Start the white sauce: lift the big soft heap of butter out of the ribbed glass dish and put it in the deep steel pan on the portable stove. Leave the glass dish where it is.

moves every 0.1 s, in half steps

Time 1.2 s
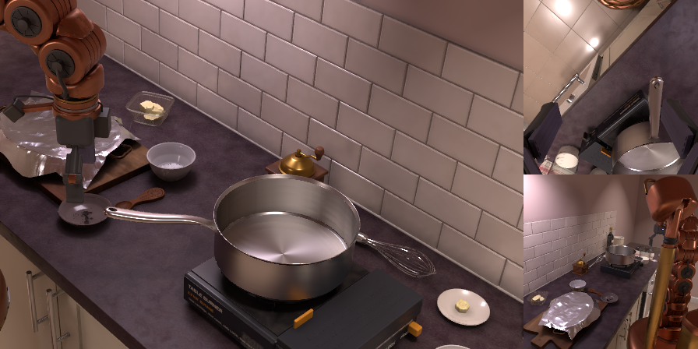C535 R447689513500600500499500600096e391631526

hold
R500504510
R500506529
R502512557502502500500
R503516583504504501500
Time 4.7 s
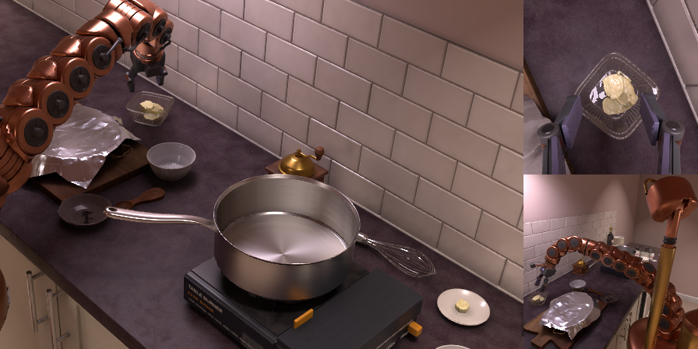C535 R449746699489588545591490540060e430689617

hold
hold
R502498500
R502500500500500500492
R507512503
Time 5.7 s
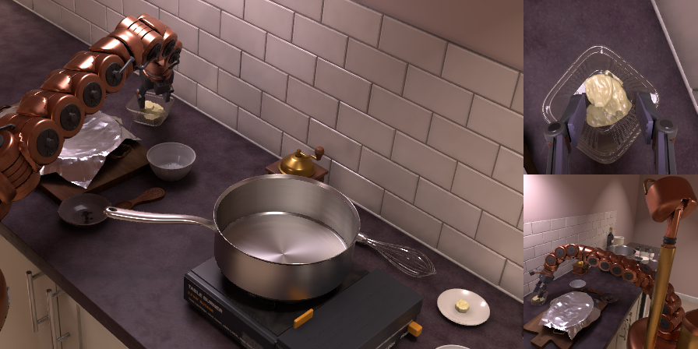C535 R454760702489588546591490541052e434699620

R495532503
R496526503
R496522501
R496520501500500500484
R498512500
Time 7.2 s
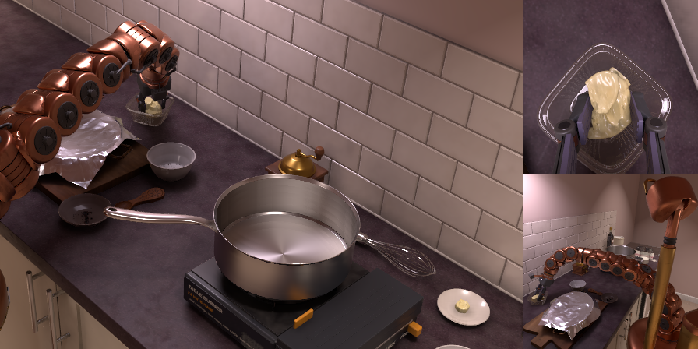C535 R452762703489588547591489541038e433700620

R498432490e500468490
R503428477e498458480
R511432467e502456473
R515452464e504466471
R513470473
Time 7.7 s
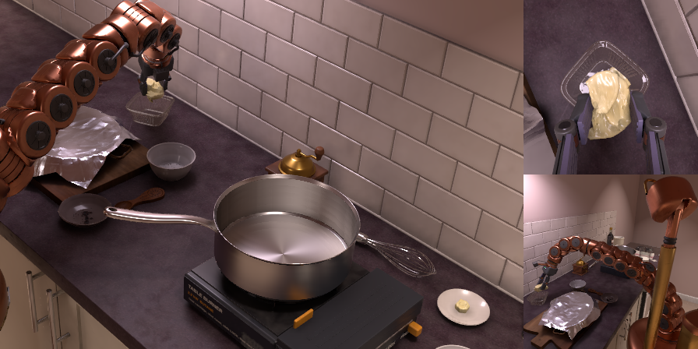C535 R454746696490588547591489541038e433689614

R505486487
hold
hold
R507492486
R516480468
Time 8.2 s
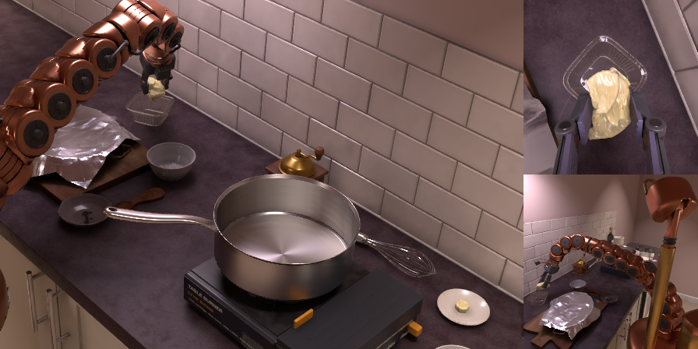C535 R456744693489588547590489541038e433687613

R527464443500502500500
R534456427500504500500
R541444412500510500500
R546442400498514500500
R548440396498518500500
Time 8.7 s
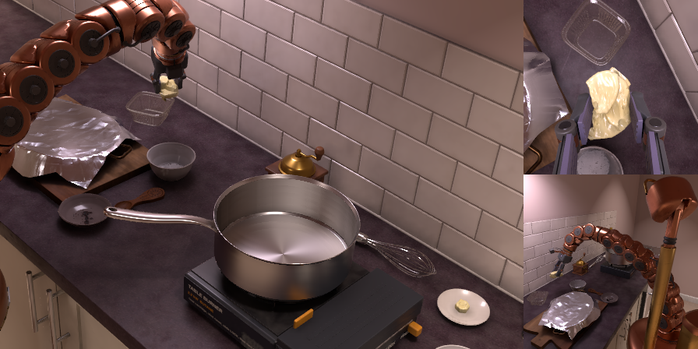C535 R466731671493588548594489533038e431672599

R550442396498522500500
R550442396498526500500
R551446395498528500500
R553446393498532500500
R553452391498534500500
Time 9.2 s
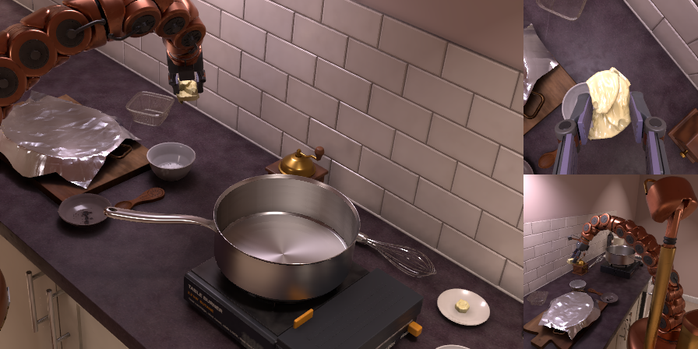C535 R478717646504588548599489511038e428658581

R554454388498536500500
R553454391498536500500
R555460390498536500500
R556464388498536498500
R556470386498536498500
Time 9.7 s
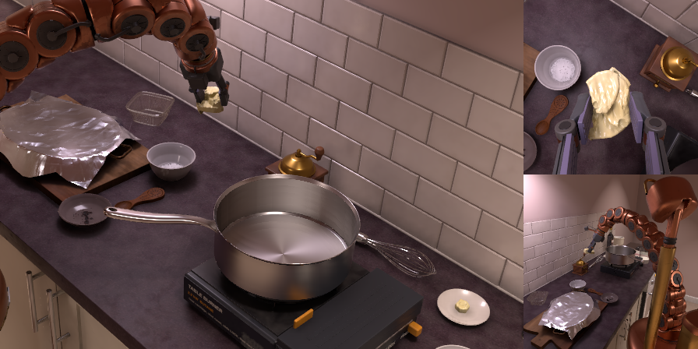C535 R494706614520588543597489476038e426650564

R557476384498534500500
R559486381498532500500
R557494382498530500500
R555498384498526498500
R557504384498522498500
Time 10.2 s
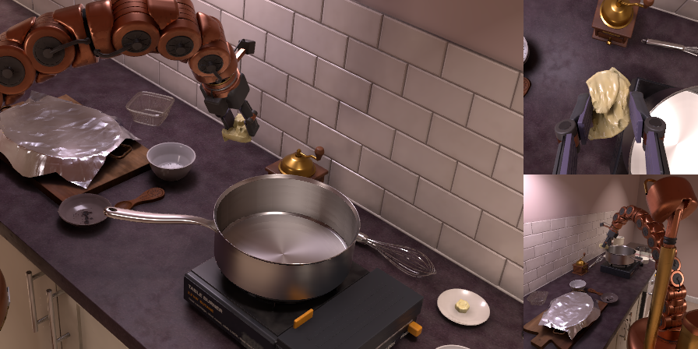C535 R509703583531588536587489452038e431649549

R555510384500518500500
R553516385500514500500
R552524387
R549528394
R542526409
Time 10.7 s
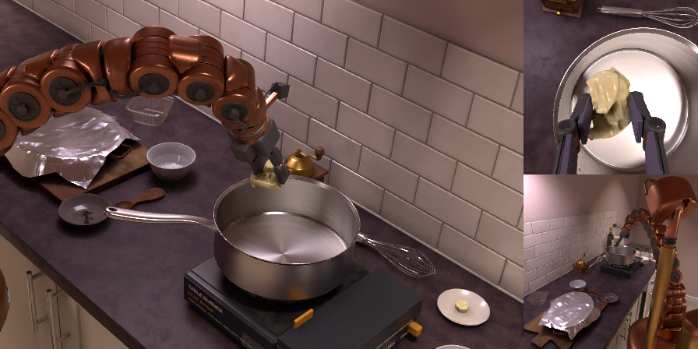C535 R522708553533588534583490445038e441654531

R534524429
R526522450
R515512466
R507504484500502498500
hold
